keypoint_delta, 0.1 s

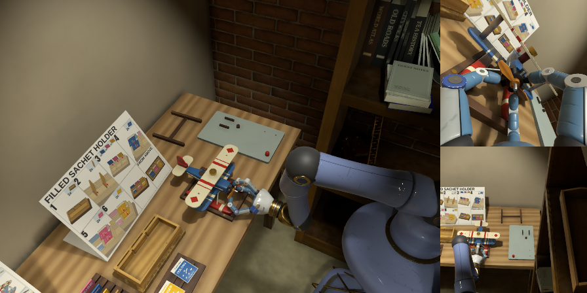R -2 1007 711, -87 -1 49, 46 -38 81, 48, tips 0 -32 133, 30 17 132, -25 14 133. Base. Camera 1075, -3 74 67, 100 5 0

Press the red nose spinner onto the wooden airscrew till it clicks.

R500500500503498505497502495t500503500i494497500m499500500 B500500500
